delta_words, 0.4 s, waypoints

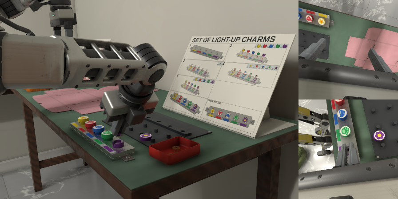R -80 210 628, -35 77 54, 84 0 55, 7. L -281 30 937, 0 100 0, -55 0 84, 110. Base. Camera 1051, -1 22 98, 100 3 0

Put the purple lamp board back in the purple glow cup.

R left 2 down 18 near 1 tipaway 0 close 2 L right 0 B500500500
